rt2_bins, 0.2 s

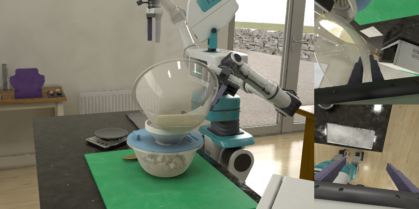R 300 -249 435, 0 0 -100, 0 -100 0, 128. L 426 687 303, 66 64 -40, -75 50 -44, 19. Base. Camera 961 1747 590, -32 -92 -24, -95 32 1

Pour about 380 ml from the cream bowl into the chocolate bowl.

0 128 128 128 128 128 128 0 128 128 129 130 129 128 255 128 128 128
